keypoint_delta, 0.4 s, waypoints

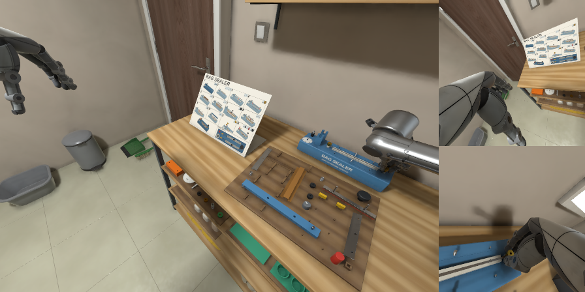R 634 484 442, 3 100 1, 100 -3 -1, 8, tips 16 36 134, 26 59 136, 7 61 135, -11 46 60. L -374 155 357, 0 100 0, -6 0 -100, 104, tips 9 10 133, 25 -112 135, 6 -113 135, -11 -113 131. Base. Camera 569, 0 65 76, 100 0 0

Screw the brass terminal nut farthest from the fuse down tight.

R497499504512500498494500488t500512496i499495498m500496498r500500500 L500500500 B500500500
